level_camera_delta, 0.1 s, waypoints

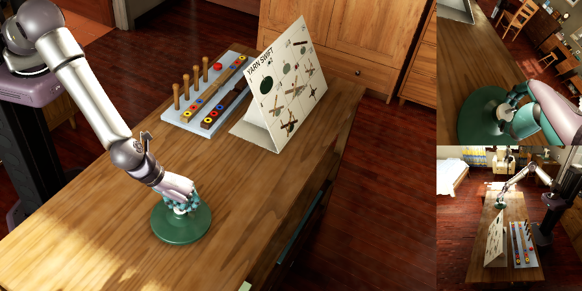R -86 912 713, 0 100 0, 100 0 -2, 31, tips 16 23 124, 24 69 125, 6 69 125, -10 43 56, -22 41 51. Camera 979, 1 69 72, 100 -2 0

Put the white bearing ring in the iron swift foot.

R500500500500499501510t500492503i500517502m500512502r500497526l503495514
